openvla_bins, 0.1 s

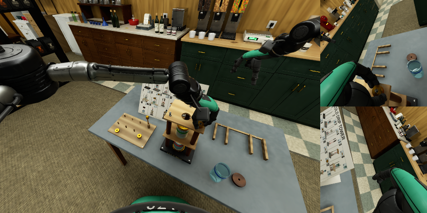R 370 -137 511, 12 67 73, -32 -67 67, 95, tips 15 -9 124, 24 102 126, 6 102 126, -10 40 66, -21 39 60. L 149 60 423, 0 70 72, -97 17 -17, 22, tips 26 -28 125, 23 -63 125, 7 -66 125, -11 -43 56, -22 -42 51. Base. Head 0 43. Camera 1390, 0 -70 -71

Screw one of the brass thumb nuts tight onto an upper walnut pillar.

128 128 128 128 128 128 254 128 128 128 128 128 128 128 128 128 128 128 128 128 128 128 128 128 128 128 128 128 83 125 130 128 129 124 129 128 128 128 128 127 130 127 127 130 128 128 128 128 128
